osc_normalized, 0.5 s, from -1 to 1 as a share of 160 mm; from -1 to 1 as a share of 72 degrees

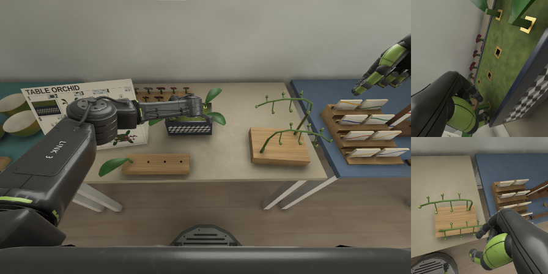R 421 -367 426, -21 42 -88, 70 -56 -44, 11, tips 15 28 125, 15 66 125, 6 43 74, -10 40 66, -22 39 59. L 624 153 119, 3 65 -76, -100 4 -1, 11, tips 15 -29 124, 15 -65 125, 7 -44 70, -10 -41 61, -22 -40 55. Base. Head 0 54. Camera 96 -2 683, 58 0 -81, 0 -100 0

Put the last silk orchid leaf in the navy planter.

[0.001, -0.003, -0.001, 0.000, 0.000, 0.000, 0.77, 0.000, 0.000, 0.000, 0.000, 0.000, 0.000, 0.000, 0.000, 0.000, 0.000, 0.000, 0.000, 0.000, 0.000, 0.000, -0.146, -0.192, 0.176, -0.013, 0.000, 0.001, 0.77, 0.000, 0.000, 0.000, 0.000, 0.000, 0.000, 0.002, 0.000, 0.017, 0.001, -0.002, 0.022, -0.002, -0.001, 0.022, 0.000, 0.000, 0.000, 0.000, 0.000]
